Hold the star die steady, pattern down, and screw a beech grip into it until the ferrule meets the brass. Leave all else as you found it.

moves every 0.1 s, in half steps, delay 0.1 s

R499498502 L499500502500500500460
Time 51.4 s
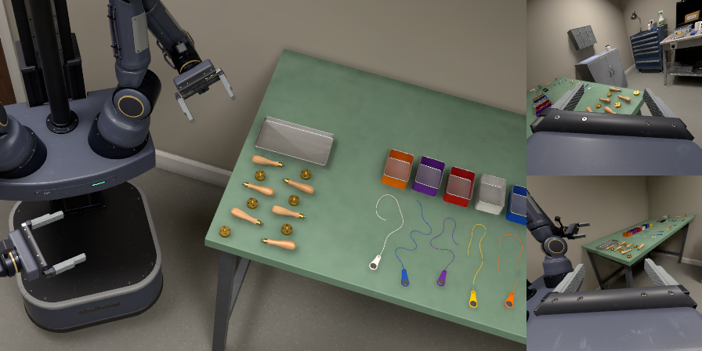C553 R427874485584507553553511416110e345822507 L502869580543507410416539463110e446795615

L500502500503506497460
L501504494511516496460
L503508488519530491500
L503512484529542485500
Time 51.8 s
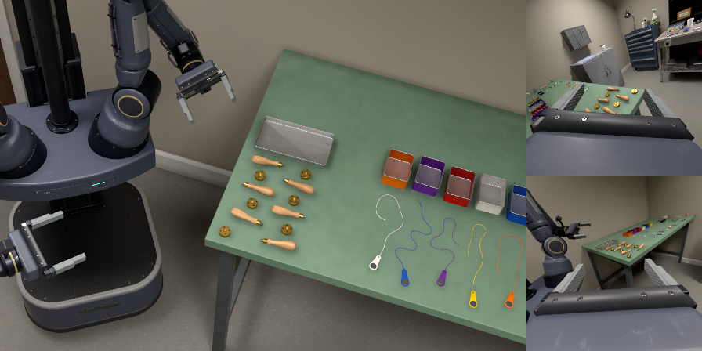C553 R427874485584507553553511416110e345822507 L502869579536511408414543471103e446795615

L504516482536550479460
L507516481538554476463
L508516484539556474500
L508518484538558469500
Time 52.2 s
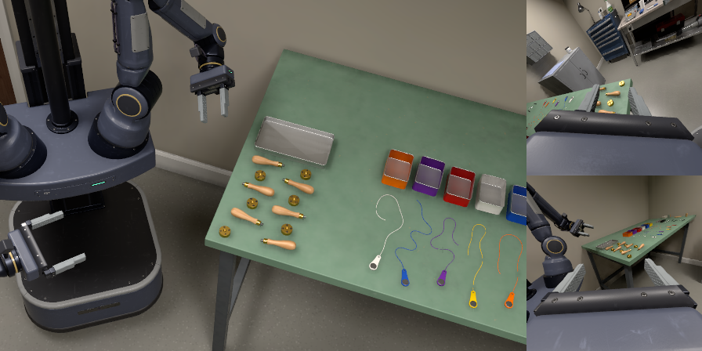C553 R427874485584507553553511416110e345822507 L503873575505532405419557515046e449795618

L509520486538558465500
L510520487539560463500
L511520490538560460500
L513518491536560459500
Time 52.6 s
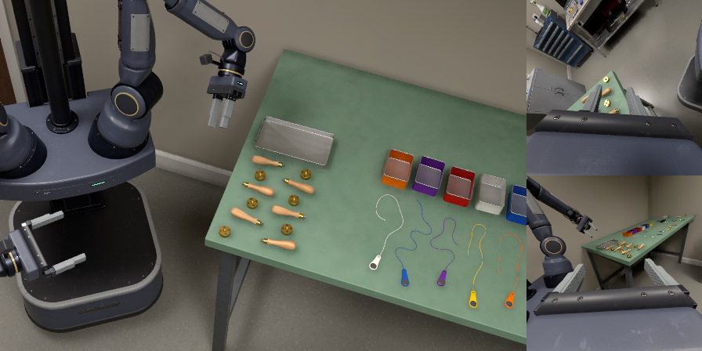C553 R427874485584507553552511416110e345822507 L505877572479559422451563560045e454796619

L516520490535564457500
L518520490533564456500
L519520491533568456500
L522518490532570455500
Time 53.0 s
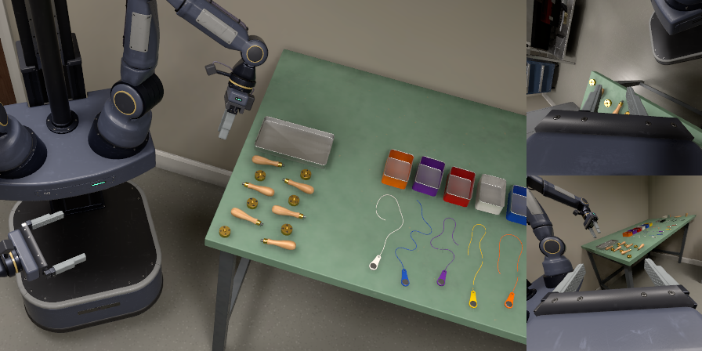C553 R427874485584507553553511416110e345822507 L509881570472583452505551586045e459796620

L525518489532570455500
L527516488532572455500
L530516487531576457500
L531516486532576460500
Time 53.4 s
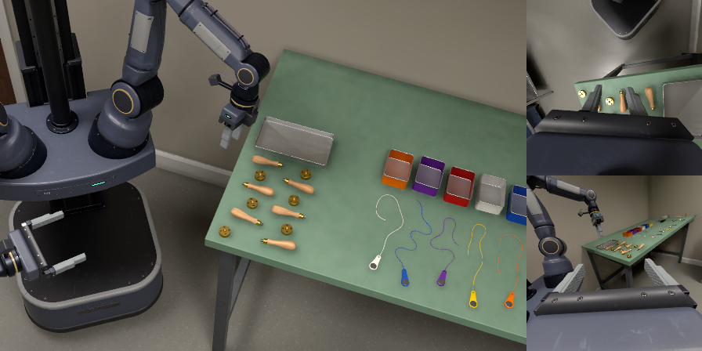C553 R427874485584507553552511416110e345822507 L514885567484598485560521577045e465797619

L534516485533580458500
L534516483532580460500
L535514481532578464500
L536514479534580465500
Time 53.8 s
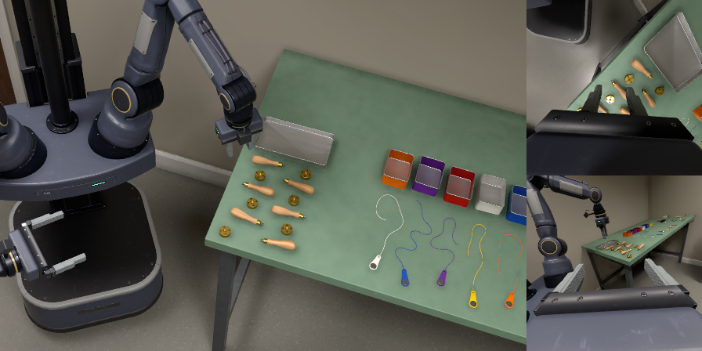C553 R427874485584507553553511416110e345822507 L521889563512599509594486532045e471798615

L535514477534580465500
L536514475536582466500
L538514471537582468500
L536514470538580471500
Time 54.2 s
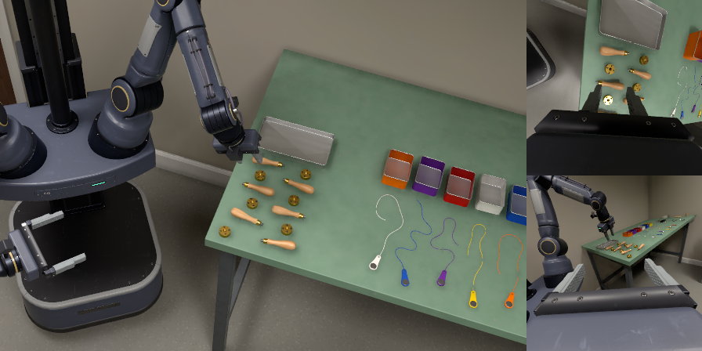C553 R427874485584507553552511416110e345822507 L529892558543589517588463471045e477798610

L537516468539580472500
L536516464540580475500
L537518462542580475500
L535518461541578477500
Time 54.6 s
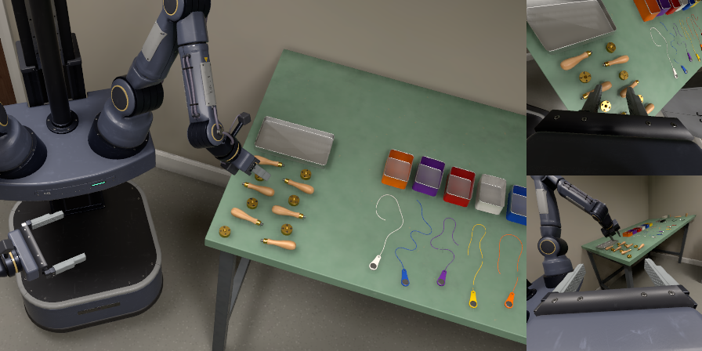C553 R427874485584507553552511416110e345822507 L536895550566575509549466420045e483800603

L534522460541578477500
L533522462540574479500
L526520468536562484500
L518512480526542488500
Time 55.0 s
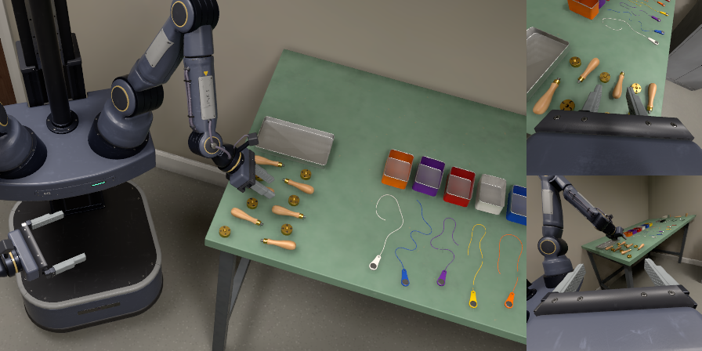C553 R427874485584507553552511416110e345822507 L543900542576564490495491401045e488802597

L509506489514524493500
hold
hold
hold
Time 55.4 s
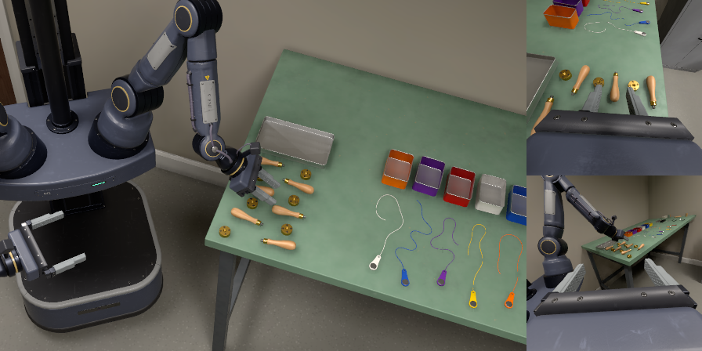C553 R427874485584507553553511416110e345822507 L545902539577562484480500402045e490803595

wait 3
L499496502
L498496504
hold
hold
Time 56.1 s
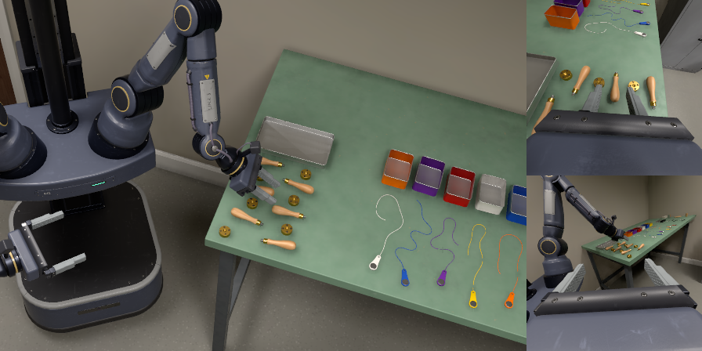C553 R427874485584507553553511416110e345822507 L545901540577562484480500402045e489803596

L500504500
L508530497e530518478
L517556492
L519562493500502500500
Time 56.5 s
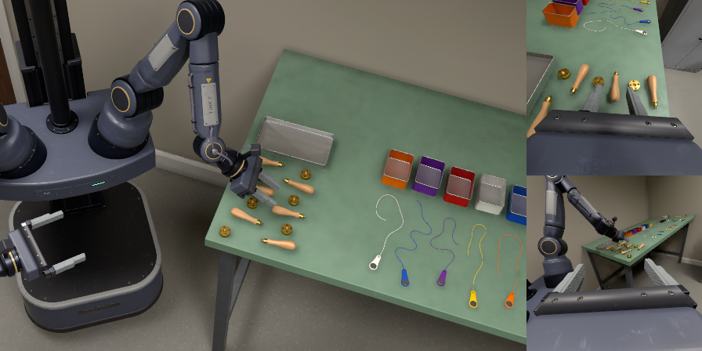C553 R426874485584507553553511416110e345822507 L546905539577562484480500402045e491804594

L513548495
L509534500
L504524500
L502512501
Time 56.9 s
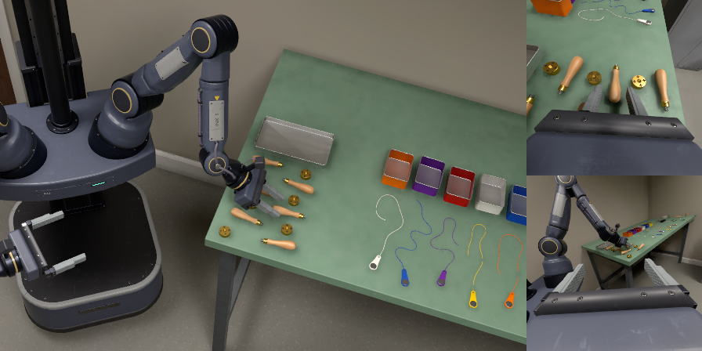C553 R427874485584507553552511416110e345822507 L549915538577562484479500402045e500810587

hold
hold
R499498502500500500460 L499498502500500500460
R499498502500500500460 L499498502500500500460
R499498502500500500460 L499498502498500499460
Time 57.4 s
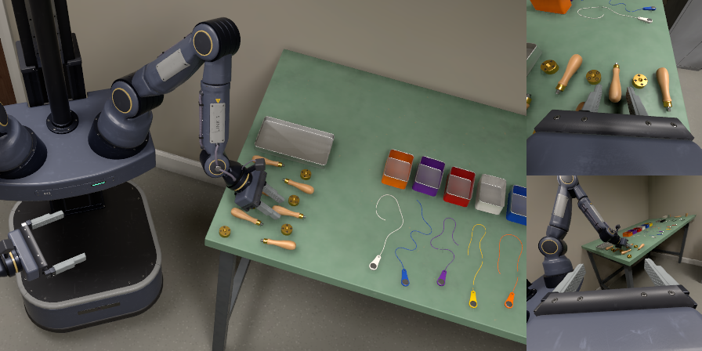C553 R427874485584507553553511416110e345822507 L549916538577562484479500402045e501812586

R499498502500500500460
R499498502500500500460 L499498502500500500500
R497498501500500500472 L499498502500500500468
hold
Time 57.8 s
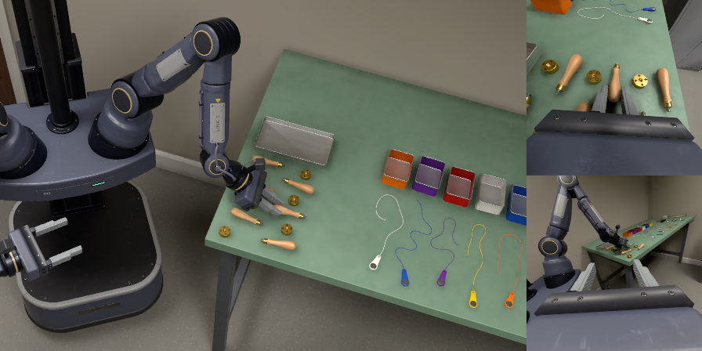C553 R427874485584507553553511416062e345822507 L549916538577562483479500402023e501812586

hold
hold
L498496499
L498486499
L496468498499500502500
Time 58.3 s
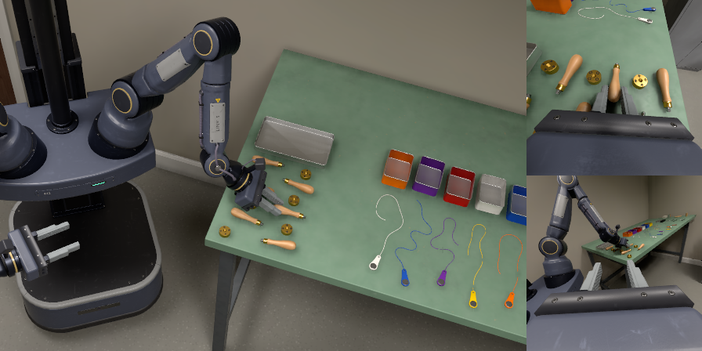C553 R427874485584507553552511416046e345822507 L549916538577562483479500402023e501811586

L486442496492498507500
R503500503497500501500 L472424489482494516500
R518508513494498508500 L454440481468486531500
R539518520489494519500 L443462471459478547500
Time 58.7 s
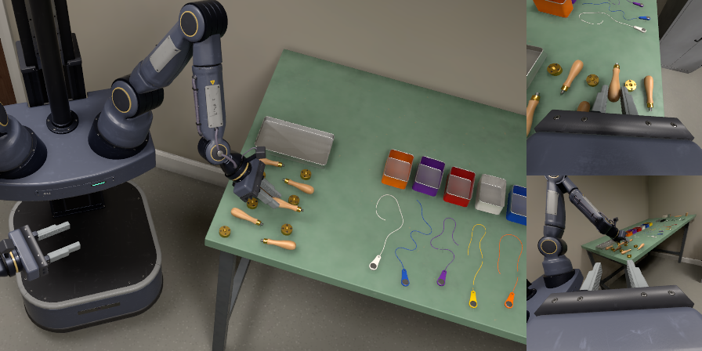C553 R427874485584508553552511416046e345822507 L546904536572566480483489402023e493805594

R568528534482492529500 L442476469454470552500
R593536543475492535500 L444476470452464553500
R604542548472494531500 L449476477453460549500
R610544548472498527500 L451474477455456550500
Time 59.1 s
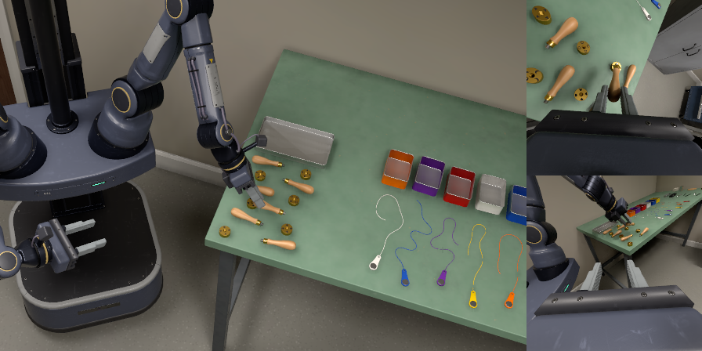C553 R442881492577532555555510417046e354818510 L534899530552580470514457411023e484801603

R611544547476502520500 L455476479459454551500
R609542546479506512500 L458476481463452551500
R610544544482510505500 L458476481467452553500
R610544544487512500500 L457478483469450554500
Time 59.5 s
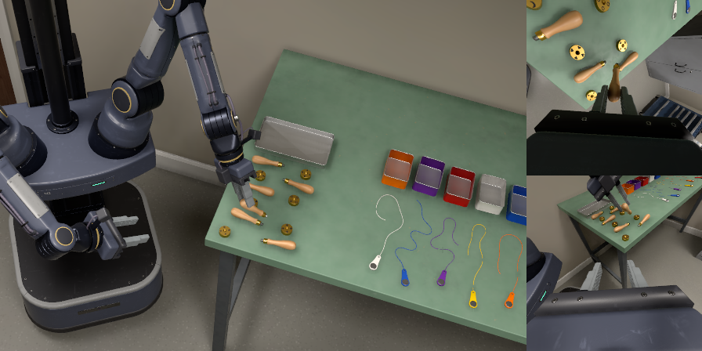C553 R465890502572550548553504415046e369817513 L525894526534585460557448437023e480799608

R612546545491516496500 L459482483469450558500
R610546544496520494500 L461488484472452560500
R606546542501522494500 L464498483478454562500
R599544539503522493500 L465506484480456561500
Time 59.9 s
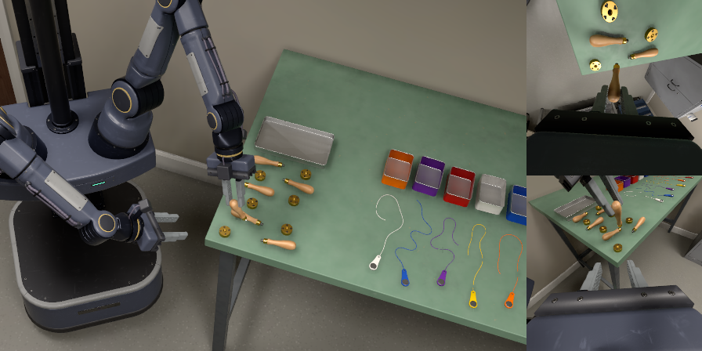C553 R489900511578551537543498410046e383822513 L518891522514586451591470472023e478799609

R577534529504520495500 L475508488486466551500
R548524520503514497500 L481504493489476534500
R524508511503508497500 L488500497494488517500
R505502503 L494500499
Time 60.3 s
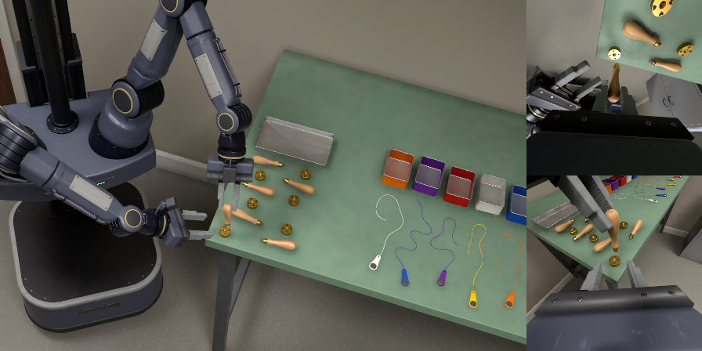C553 R503907516583548529533500406046e393830511 L513892520498583444600499496023e480799607

hold
L497498501500500500500
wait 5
R495496502
hold
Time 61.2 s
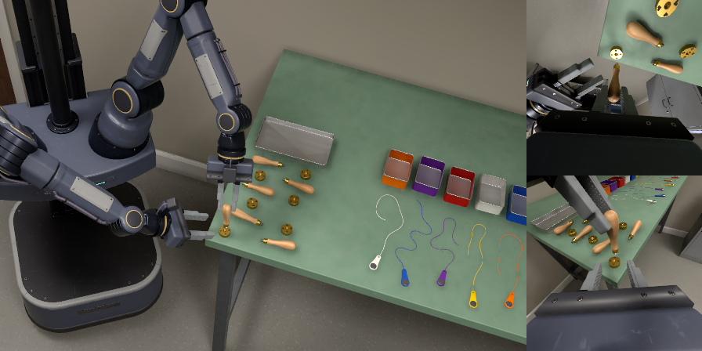C553 R503907516584547528532500405046e393831511 L513892519498583444600500496023e480799607

hold
hold
R522514510e527514508 L497504503501500503500
R544528518 L496510505
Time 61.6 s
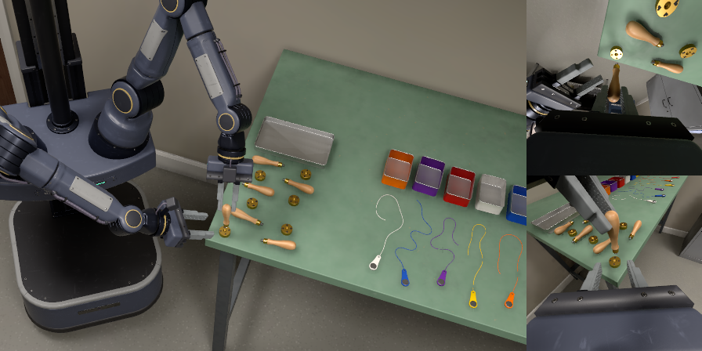C553 R503907516584547528532500405046e393831511 L513893519498583444600500496023e480799607

R551534523 L499514506501500503500
R535526514 L499512506501500503500
R520522509 L498510504501500503500
R512518508 L498510504501500503500
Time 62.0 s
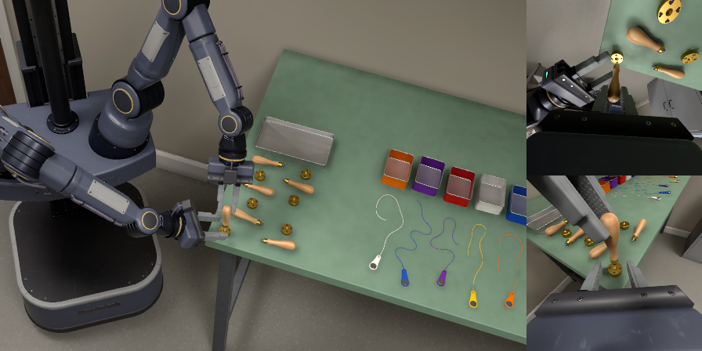C553 R513913519583547528532500405046e401837512 L513895520496583445600502496023e481800606

R508514506 L498506504
R505512504
R501506503
hold
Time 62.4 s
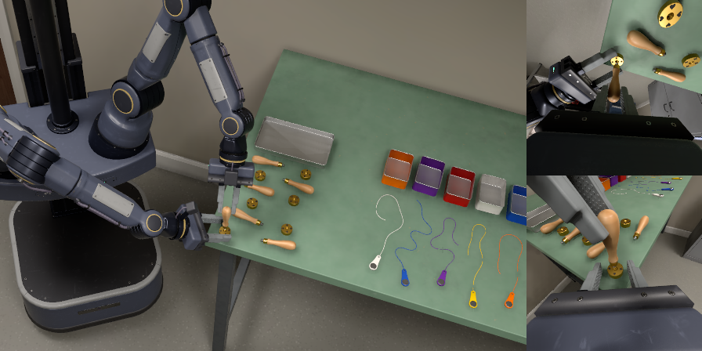C553 R515916520583547529532500405046e404840512 L513897521495583445600503496023e482800605

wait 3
R498498499500500500460 L498500499
R499498497500500500460 L496502498
R498498499500500500460 L496502498
L497502501
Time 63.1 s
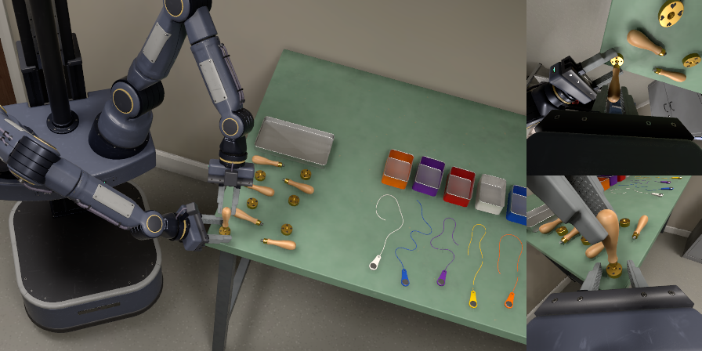C553 R515917520583547528532500405046e404841512 L513897520495583445600503496023e483800605

R499498502 L497502501
R499498502498500499469 L497504501
R497500501 L497504501
R497500501 L497506503
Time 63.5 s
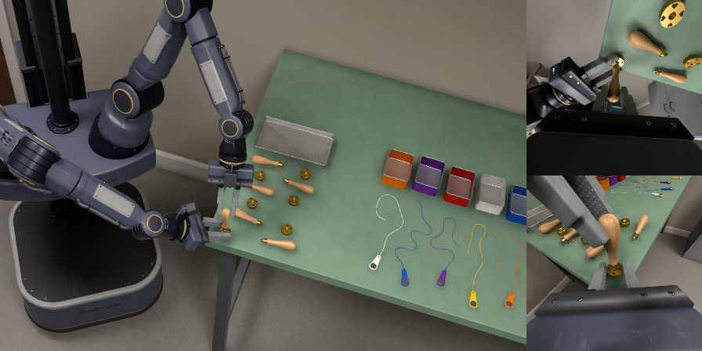C553 R515917520584547528532500405029e404841512 L513898520495583445600503496023e483800605

L498506504
L497506501499504502500
L497504501499516502500
L497504501500530500500
